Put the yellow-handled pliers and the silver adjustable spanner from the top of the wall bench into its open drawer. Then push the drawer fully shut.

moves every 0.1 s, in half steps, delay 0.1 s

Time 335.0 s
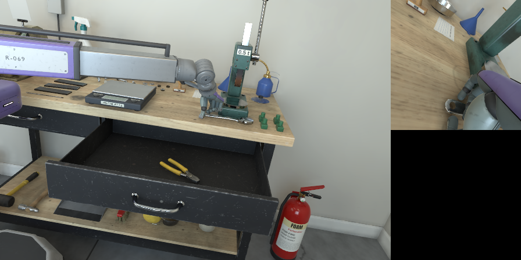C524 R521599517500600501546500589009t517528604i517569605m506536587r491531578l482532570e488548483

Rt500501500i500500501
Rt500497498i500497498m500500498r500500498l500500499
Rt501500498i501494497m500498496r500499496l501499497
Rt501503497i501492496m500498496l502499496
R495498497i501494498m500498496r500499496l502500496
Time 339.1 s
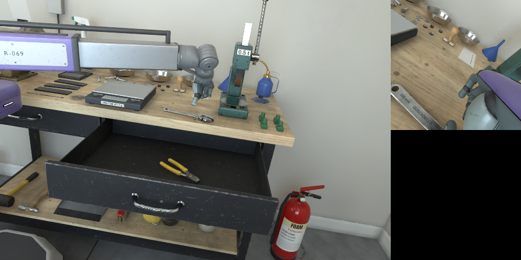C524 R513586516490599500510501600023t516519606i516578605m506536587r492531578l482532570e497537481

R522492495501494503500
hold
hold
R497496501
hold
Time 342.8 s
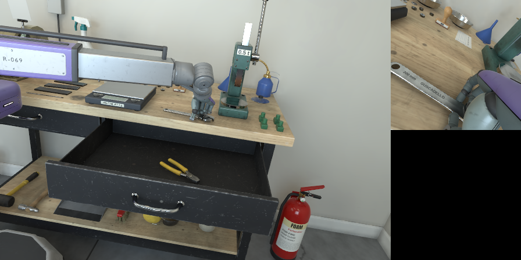C524 R510599509488599503530500595004t518530603i519564604m507533581r492530573l484531564e486549473

R494418484i502485492m500499496r500499496l500499496
R493416478m500499496r500499496l500500497
R495432475t501514493m500499496r500499496
R497456479i503484491m500499496r500499496l500501498
hold
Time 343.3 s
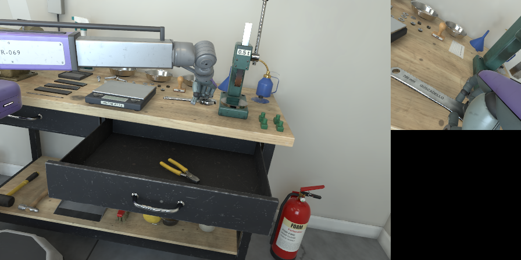C524 R509581504489599503530500595003t518530604i520564605m507532574r492528568l483530559e485533469

Rm500500497r500500497
hold
hold
Rt504515491m500501498r500501497l500500499
R498496496
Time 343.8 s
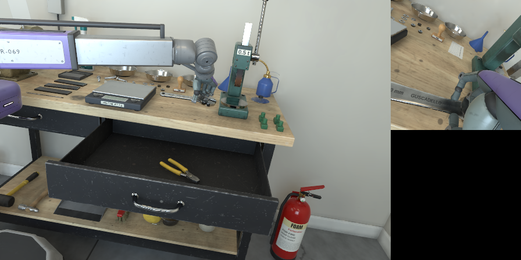C524 R509580504488599503530500595002t516530606i528561604m507531571r492528566l483531557e485533469

Rt505516489
hold
hold
R484496477t502516487i495491496
R465496455500502500500
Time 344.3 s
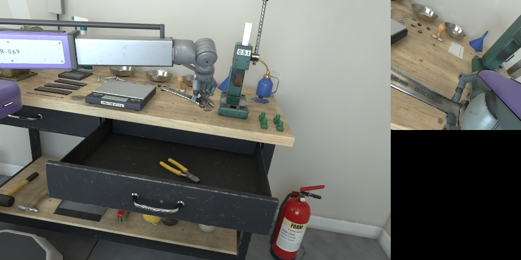C524 R509580503488599503530500595001t520529608i526558602m507532570r492529564l483531556e485533469

R445496431500504500500
R435496417500506500500t502516486i498491496
R430498407500506500500
R428500408502506501500
R427506407501506503500
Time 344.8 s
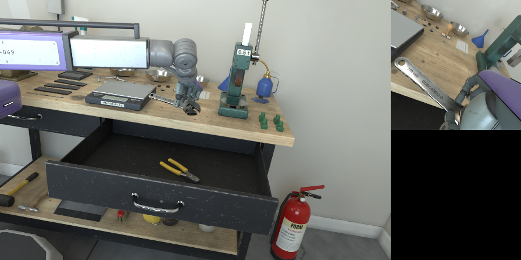C524 R494581484489599504534500594002t523530607i519561604m507532570r492529564l483531556e471533453

R428514408499506502500i501490496
R430528409499506502500
R436542415499506502500t497516487
R446564429499506502500
R458584444499508502500
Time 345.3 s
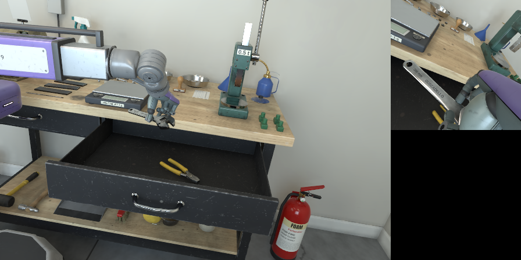C524 R477589461489599505540499592002t524530606i518563605m507532570r492529564l483531556e451539434

R477598469499506502500
R490608486498506499500t496516487i502488493
R498610496498506499500
R498606499
R498590499500502500500t498515489i503486493
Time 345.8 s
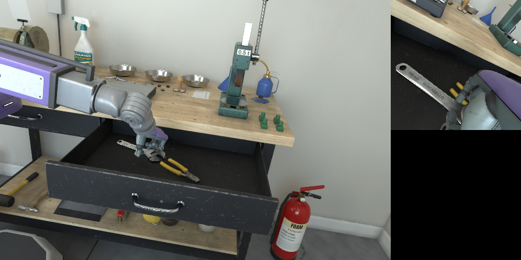C524 R473617455489599506545500589003t521531605i518565606m507532570r492529564l483531556e444561428

R498572499
R498554499
R498542499
R498536499
R498532499
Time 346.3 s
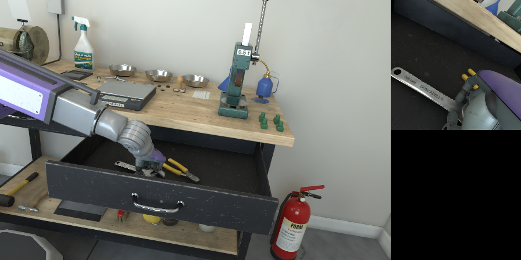C524 R473635455489599506546500589003t519531605i519565606m507533570r492529564l483531556e445578428

R498518499
Rt499513492i502483491
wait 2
R499504497t500507497i502490496
Rt501500500i501500500r500500501
R499502497i501501500r499500500
Rt500499500i500501500r500500499
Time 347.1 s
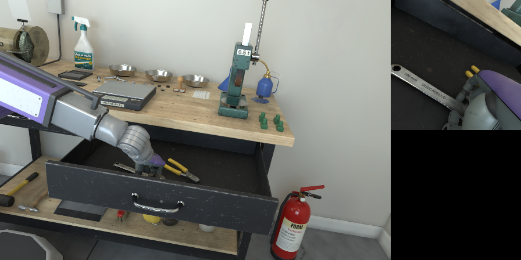C524 R473637456489599506546500589004t519531602i518567607m507532570r492529564l483531556e445580428

Rt500499500i500501500r500500499
Rt500498500i500502500
Rt499494501i499506501m500500501r500500501l500500501
Rt498493502i498508500m500501508r499501507l500500505
Ri498508499m500501511r499501506l500499507
Rm500503512l500501507
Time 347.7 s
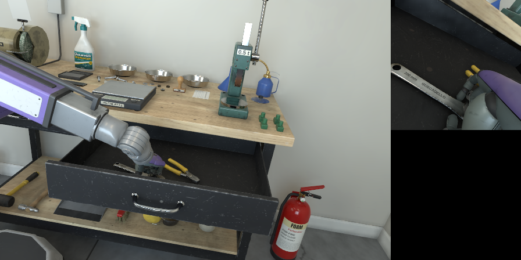C524 R473637455489599506546500589015t518524604i517574606m507533576r492529569l483530560e445580428

R500500500t499499500m499503509r500501503l500501505
Rt499499500m499503506r500501503
Ri499500500m500501504r500501503
Ri500499500r500501503l500501502
Rr500501503l500501502
Ri500498500r500500504l500501506
Ri500498500l500501505
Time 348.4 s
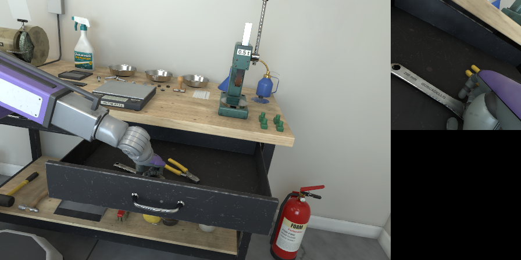C524 R473638455489599506546500589019t517522604i516576605m507536587r492531576l482532566e445581428

R498486499t500499501i500499500
R498462499
R496432495502502497500t500500499i500499500
R493406488507502493500t500501499
R490394479513500492500t500503499i500497500
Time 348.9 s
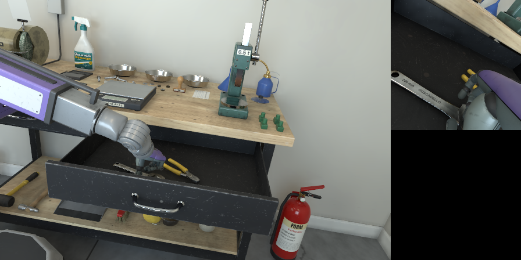C524 R472628455490599507546498589018t517522604i517574605m507536587r492531579l482532570e443570427

R486392470515500488500r500500499
R478402450518500488500t500506499i501493498m500499497r500499497l501499498
R469424427519500486500t500502500i500498500m500501500r500500499l500500501
R460450407519500486500t501503500i501496500l500500501
R456476395518500488500i500497501
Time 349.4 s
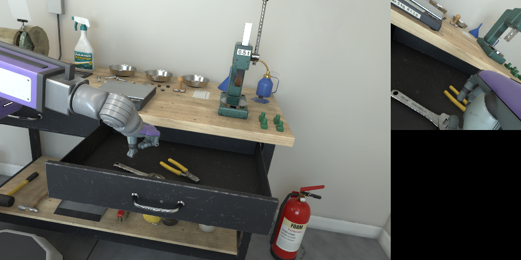C524 R468604443502598521545481587011t517527604i517569604m507536585r492531577l482532570e432557410

R454496391517500489500t500502500i500496500
R455504390514500490500t500503500i500496500
R455512390514500490500t500503500i501495499
R455522392517500489500t500503500
R459542405518500488500t500503500i501495499
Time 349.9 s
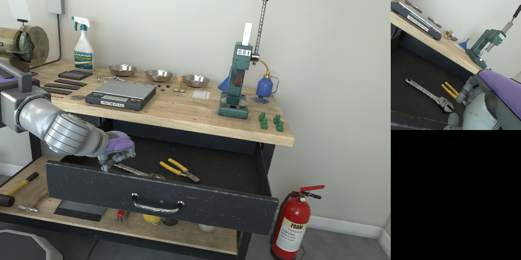C524 R456604415512593535543464583005t517530604i518563605m507537586r492531578l482532570e420564383

R466570421516500486500t500503500
R478594450516500486500t500503500i500496499
R489610476515500488500t500503500i500497500
R498602503513500492500t500503500i500496499
R500580526509500494500t500503500i501496499
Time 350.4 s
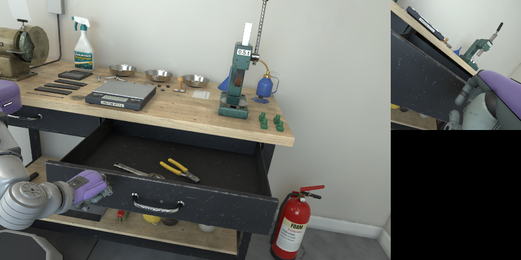C524 R451625402523584549538446575000t517535604i519558604m507537586r492531578l482532570e415591370

R502550542505500496500t500504500i501496499
R503522550t500504500i500496499
R504504560i500498500
R507498574t500503500i500499500
R508498594498498499500t500503500
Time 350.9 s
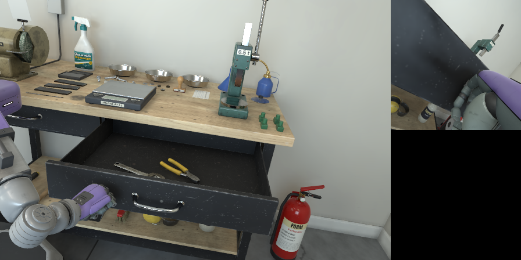C524 R452634412525582552537442573000t517539604i520551602m507537586r492531578l482532570e415597377

R510498609t500504499
R510500616
R510500616t501501498i500500499
R510498616t501501498i501498499m500499498r500499497l501500498
R510498616t501501498m500498496r500499496l501499497
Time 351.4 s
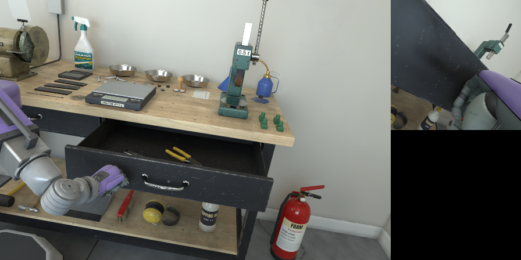C524 R455634438525582552536442573000t517541605i520552602m507537586r492531578l482532570e416597399

R510500616i500499499m500498496r500499496l501499496
R510500614t500503498m500498496r500499496l501499497
R511500615i500500499m500499496r500499496l501500497
R512498613
R511498615t500502499i500501500
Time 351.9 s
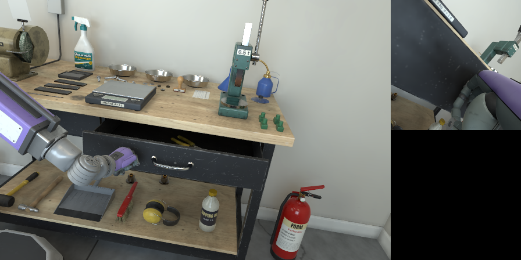C524 R457634467525582552536442573000t517539604i520550601m507534581r492530573l483531566e417596423

R511498615r500500498
R511498612
R511498605
R509498589
R507498566i500502500
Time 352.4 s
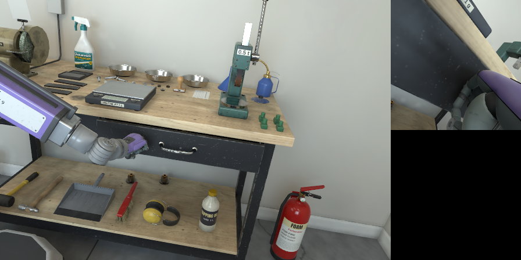C524 R460634494525582552536442573000t517539604i520550601m507534579r492529572l483531564e420596445

R504498548i500501499
R503498540m500499499r499500498l501500500
R504498538
R505498537
R502498530
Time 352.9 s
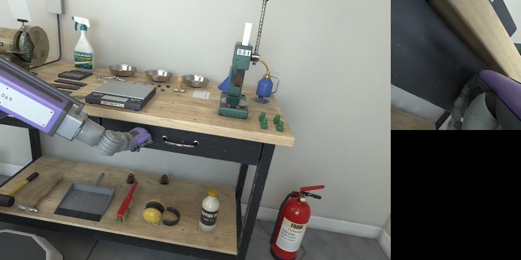C524 R461634507525582552536442573000t517539604i520550601m507534579r492529571l483531564e421596455

Ri500501500
hold
hold
R498498489
R496496469r500500499
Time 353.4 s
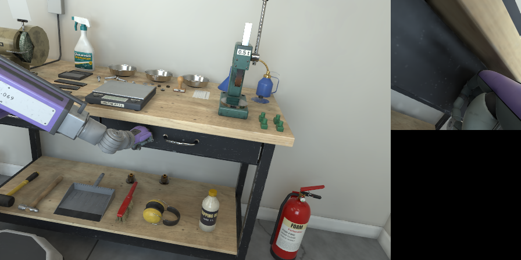C524 R462634510525581553536442573000t517539604i520550601m507533578r492529571l483531564e421597457

R494488443t500496501i499507502m500501502r500500501l501501502
R492480424t498486503i497518504m500501504r500501503l500501505
R491472418t498480503i496525504m500501506l500501506
R492468421t499483502i497521502m499501505r500501503l500501506
R493472438t500489501r500501503l500501502
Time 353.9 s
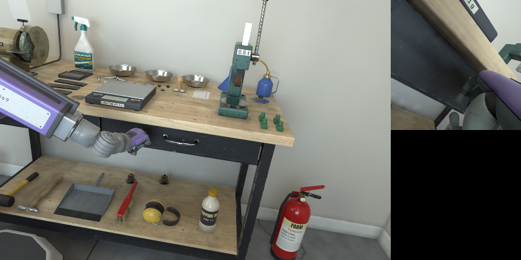C524 R460630494525582552536443574013t515525607i517571605m507534583r492530575l482531568e419592443

R497482457t501496500m500502503r500501503l500501502
R499490476t501498499i500501500m500502502
Ri500499500
Rt500500499
hold
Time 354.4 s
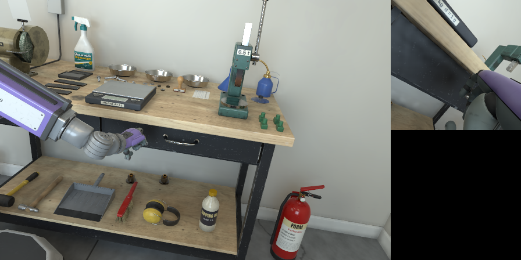C524 R459627486525582551536443574025t517518606i516579605m506536586r492532578l482532570e418590438

hold
hold
hold
hold
hold
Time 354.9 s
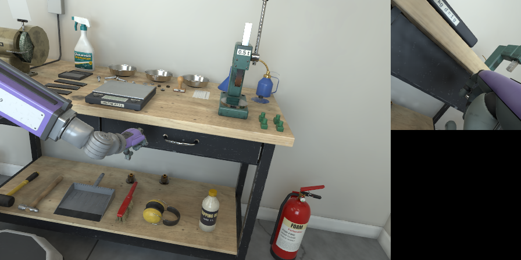C524 R459627486525582551536443574024t516518606i516578605m506536586r492532578l482532570e418589438

hold
hold
hold
hold
hold
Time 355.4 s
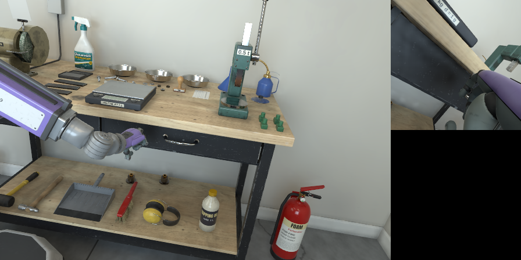C524 R459626486525582551536443574024t516518606i516578605m506536586r492532578l482532570e418589438

done
